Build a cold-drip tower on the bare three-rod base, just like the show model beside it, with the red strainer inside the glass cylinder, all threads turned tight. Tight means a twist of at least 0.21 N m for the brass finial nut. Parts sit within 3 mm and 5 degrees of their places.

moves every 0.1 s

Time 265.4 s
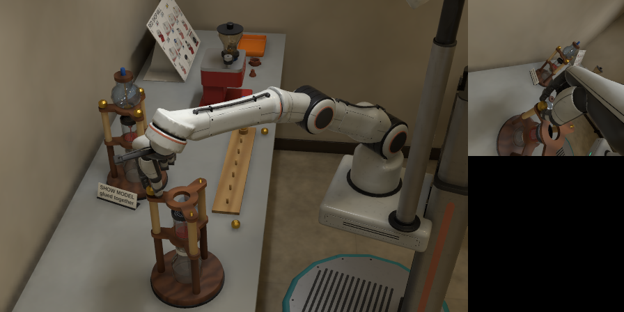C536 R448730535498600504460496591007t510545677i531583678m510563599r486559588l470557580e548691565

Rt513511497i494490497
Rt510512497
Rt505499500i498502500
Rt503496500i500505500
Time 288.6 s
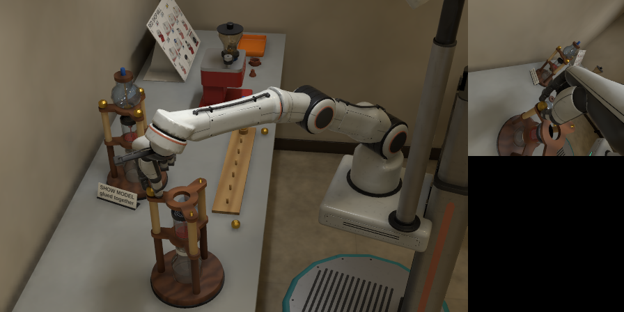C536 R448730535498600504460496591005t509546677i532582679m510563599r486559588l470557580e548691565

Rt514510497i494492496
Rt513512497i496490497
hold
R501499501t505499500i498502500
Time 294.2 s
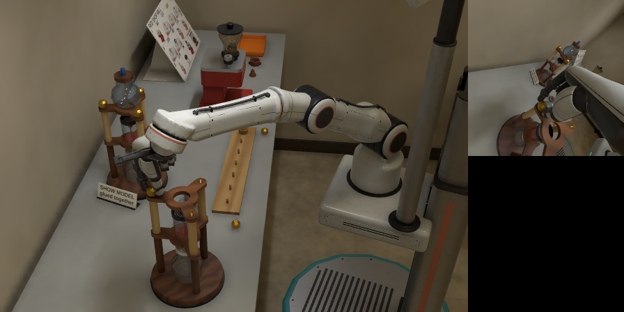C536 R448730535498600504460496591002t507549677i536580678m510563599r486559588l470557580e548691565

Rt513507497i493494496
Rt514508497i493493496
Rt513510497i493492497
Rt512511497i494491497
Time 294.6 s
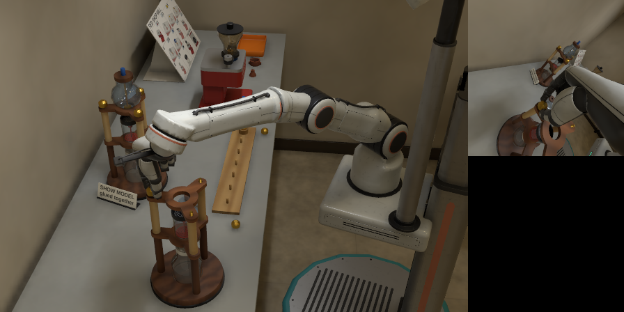C536 R448730535498600504460496591009t516544677i526585678m510563599r486559588l470557580e548691565

R501498501t510512497
Rt505499500i499502500
Rt503496499i499505500
Rt502496500
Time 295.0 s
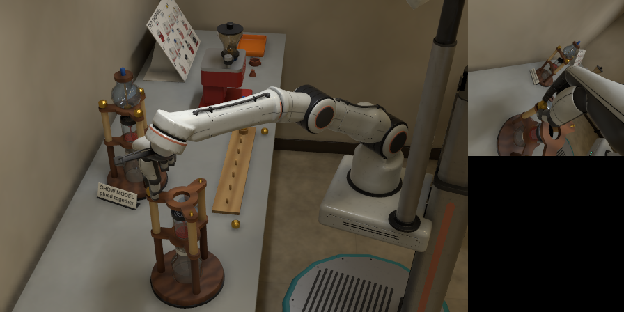C536 R448730535498600504460496591013t522541677i522588678m510563599r486559588l470557580e548691565

Rt495498500i505503500
Rt487502500i513498500
Rt482508500i517493500
Rt485509500i514491500
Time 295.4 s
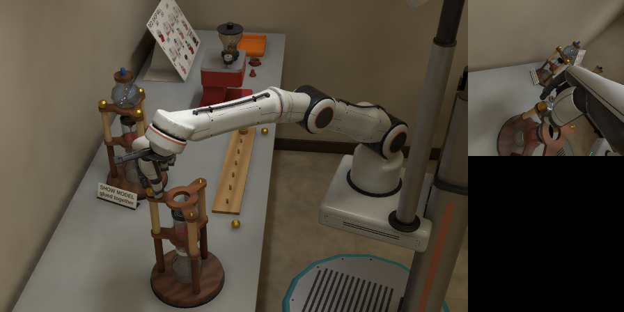C536 R448730535498600504460496591012t509542677i535587678m510563599r486559588l470557580e548691565

Rt495510499i505491499
Rt504510499i497490498
Rt509511499i493489497
Rt510507500i494493498
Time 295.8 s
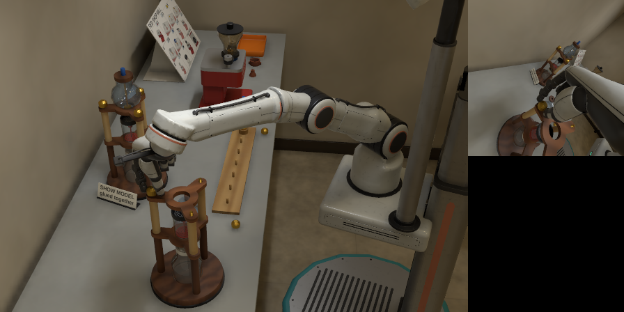C536 R448730535498600504460496591000t504551676i539578677m510563599r486559588l470557580e548691565

Rt510506500
Rt511506499i495494497
Rt511507498i494494497
Rt512507498i493494497
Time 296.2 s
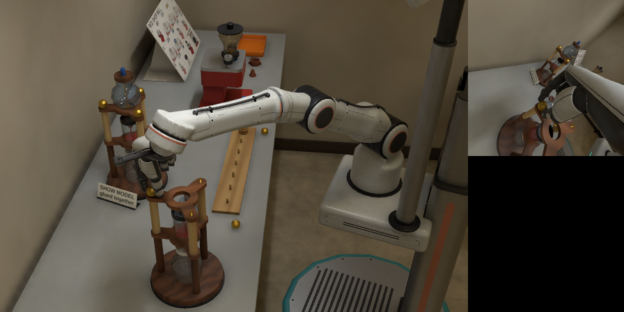C536 R448730535498600504460496591003t508548677i534581678m510563599r486559588l470557580e548691565

Rt514508497i493493496
Rt514509497i493492496
R502499501t513511497i494491497
Rt512512497
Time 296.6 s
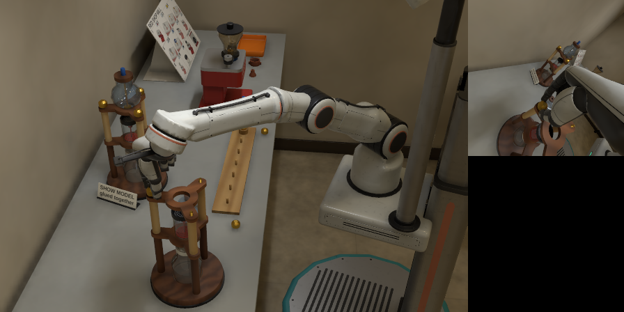C536 R448730535498600504460496591010t517543677i524585678m510563599r486559588l470557580e548691565

Rt507501500i498501500
Rt504498500i499503500
Rt503497499i499504499
Rt498498499i502503499
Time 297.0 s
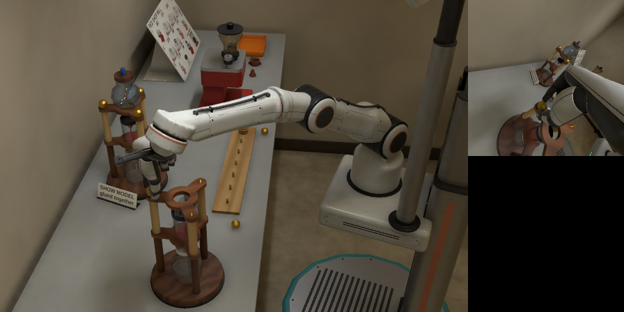C536 R448730535498600504460496591015t522540677i522589678m510563599r486559588l470557580e548691565

Rt489501500i509500500
Rt483505500i516495500
Rt483509500i516491500
Rt491509500i508491500
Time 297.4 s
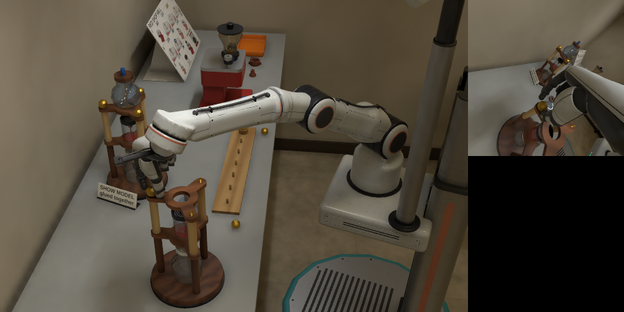C536 R448730535498600504460496591009t506544677i538585678m510563599r486559588l470557580e548691565

Rt500510499i499491499
Rt508511499i495490498
Rt509511499i494490497
Rt510507500i495493498
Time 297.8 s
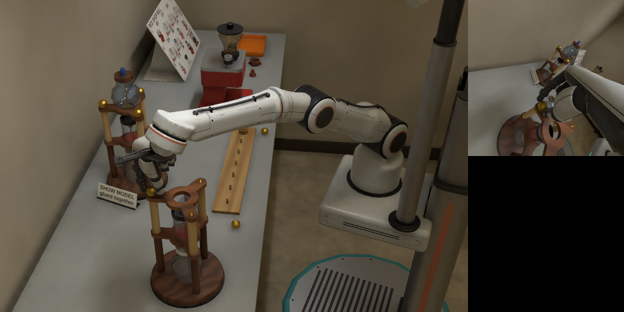C536 R448730535498600504460496591000t504551677i538579678m510563599r486559588l470557580e548691565

Rt511506499i495493497
Rt512506499i494493497
Rt512506498i493493496
Rt513507497i493493496
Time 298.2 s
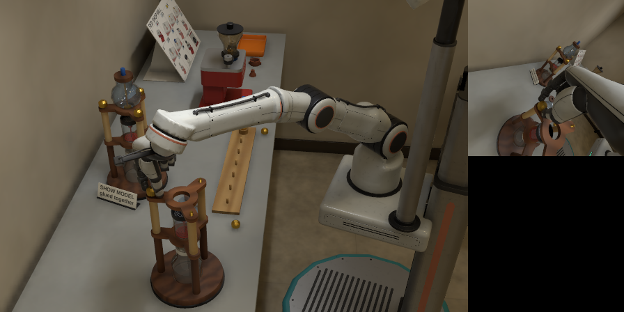C536 R448730535498600504460496591004t509547677i533582679m510563599r486559588l470557580e548691565

Rt514508497i493492496
Rt514509497i494491496
Rt512511497i495490497
Ri498490497
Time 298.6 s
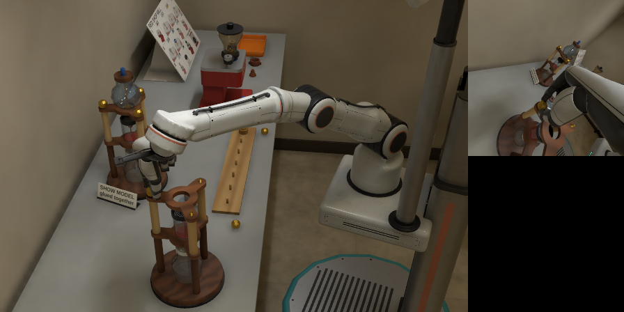C536 R448731535498600504460496591010t518544677i524585678m510563599r486559588l470557580e548691565

Rt505498500i498502500
Rt503495500i499505500
Rt501496500i500505500
R501499501t493499500i507502500
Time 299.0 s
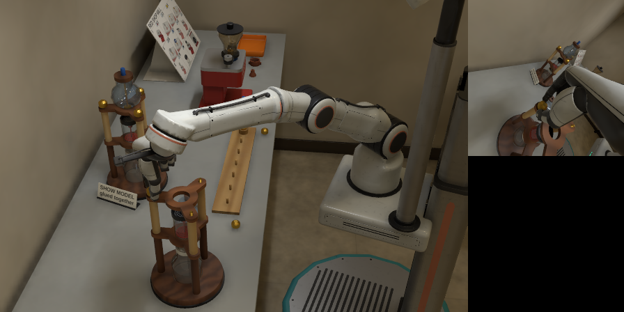C536 R448730535498600504460496591016t523540677i522590678m510563599r486559588l470557580e548691565

Rt485504500i514497500
Rt482508500i516492500
Rt487510500i511491500
Rt496510499i503491499
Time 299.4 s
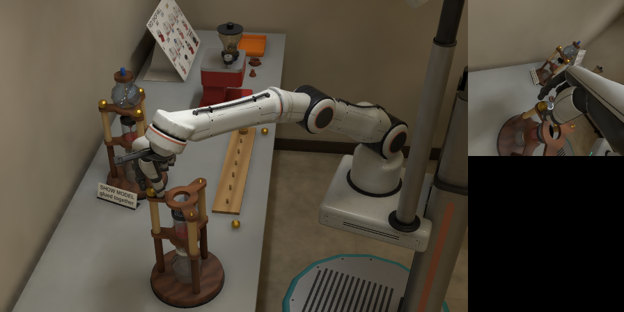C536 R448730535498600504460496591006t504546677i540583679m510563599r486559588l470557580e548691565

Rt505511499i497490498
Rt510511499i494489497
Rt511507500i495493498
Rt510506499i495494497
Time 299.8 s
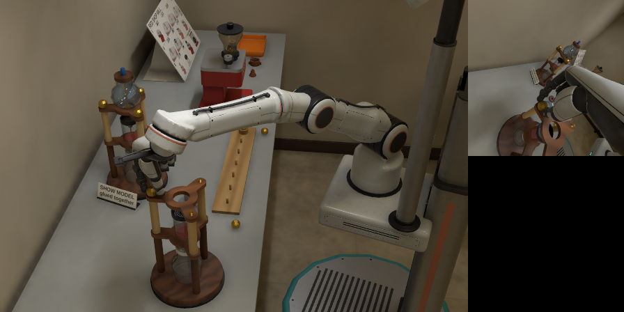C536 R448730535498600504460496591000t504551677i538578678m510563599r486559588l470557580e548691565

Rt511506499i494494497
Rt512506498i493494496
Rt514506498i493494497
Rt515507498i493493497
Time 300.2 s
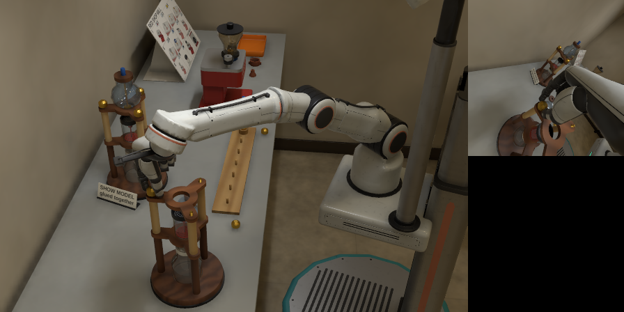C536 R448730535498600504460496591004t508547676i532583678m510563599r486559588l470557580e548691565

Rt515508498i493492497
Rt514510497i494491496
Rt512512497i497490497
Rt507511497i500490497
